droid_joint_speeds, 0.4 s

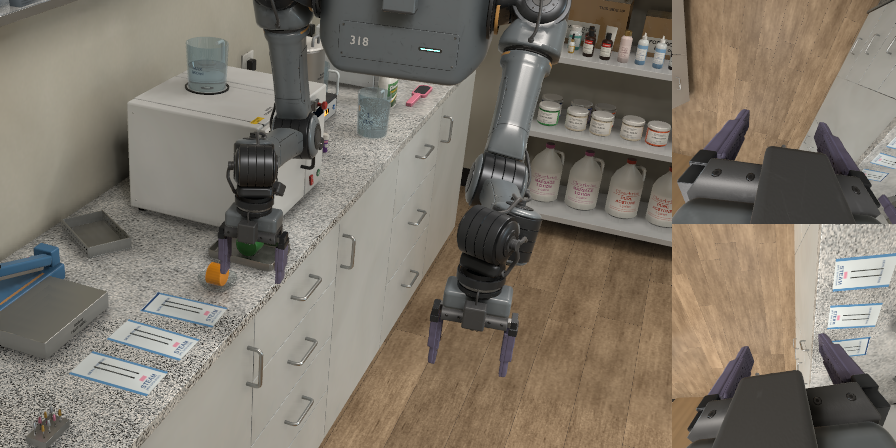R joints -13 -6 -2 120 -20 -108 20, 344 -189 250, 0 0 -100, 0 -100 0, 94. L joints 34 -5 11 73 -33 -109 25, 599 229 318, 0 0 -100, 0 -100 0, 94. Torso joints 786. Base. Camera 1785 259 1115, -87 -18 -45, -23 97 6

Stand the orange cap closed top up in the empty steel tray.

[0.00, 0.00, 0.00, 0.00, 0.00, 0.00, 0.00, 0.00, 0.00, 0.00, 0.00, 0.00, 0.00, 0.00, 0.00, 0.00, 0.000, 0.005, -0.010, 0.102]
